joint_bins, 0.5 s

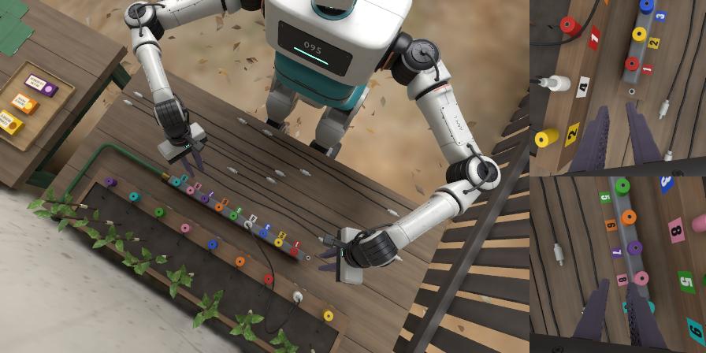R joints 83 46 -82 99 -99 77 -18, 536 -178 123, 24 18 -95, 92 -34 17, 24. L joints 83 54 -77 85 -94 78 -39, 583 309 147, 27 -17 -95, -91 -38 -19, 24. Torso joints 335. Base. Camera 632 154 1040, -20 -13 -97, -50 86 -2

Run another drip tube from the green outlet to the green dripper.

143 112 109 103 124 177 87 48 141 97 104 127 103 175 125 49 128 128 128 128
